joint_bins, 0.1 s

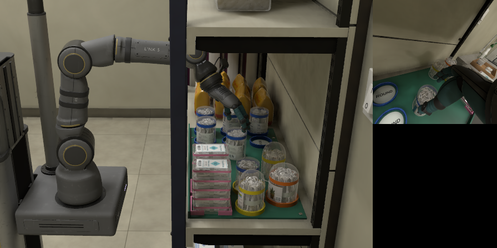R joints -10 -2 -5 97 -31 55 82, 515 -24 104, 30 18 -94, 51 -86 0, 69, tips 13 -1 105, 18 80 105, 3 80 105. Torso joints 399. Base. Camera 399 -1247 631, -2 92 -40, 100 2 0

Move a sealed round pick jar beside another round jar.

129 128 128 134 126 123 131 212 128 128 128 128 125 128 128 126 128 128 128 128 128
